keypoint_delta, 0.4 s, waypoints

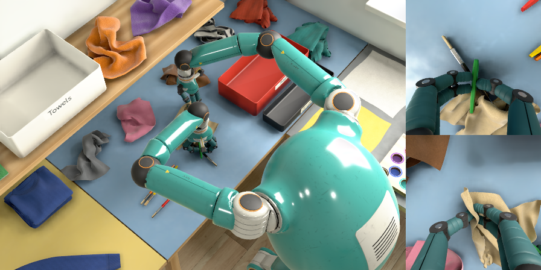R -111 1583 1250, 2 100 -3, 75 -3 -66, 0, tips 0 -5 143, 12 6 145, -12 6 145. L -68 1601 1043, 0 100 1, -99 0 -14, 6, tips 0 13 129, 12 -9 130, -12 -10 130. Base. Camera 1614, -3 82 57, 100 4 0

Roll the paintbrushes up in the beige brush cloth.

Rt500509495i500491496m500491496 L502497487506500501495500499t500498498i500501499m500502499 B500500500
